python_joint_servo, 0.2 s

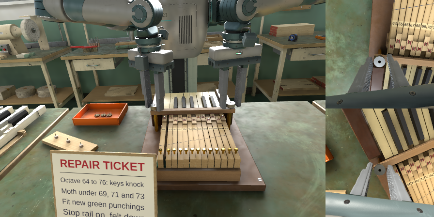R joints 102 24 -101 97 -80 83 106, 609 -76 95, 0 0 -100, 57 82 0, 35. L joints 103 32 -103 100 -81 83 -101, 612 152 95, 0 0 -100, 23 -97 0, 35. Torso joints 641. Camera 1178 0 372, -89 -8 -45, -6 100 -7
right.servo_j([1.776, 0.414, -1.763, 1.691, -1.397, 1.443, 1.849])
right.gripper.move(0.035)
left.servo_j([1.795, 0.567, -1.795, 1.747, -1.405, 1.441, -1.757])
left.gripper.move(0.035)
torso.move(0.641)

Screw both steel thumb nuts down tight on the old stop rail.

right.servo_j([1.751, 0.417, -1.726, 1.691, -1.419, 1.474, 1.158])
left.servo_j([1.828, 0.561, -1.842, 1.751, -1.387, 1.406, -1.061])
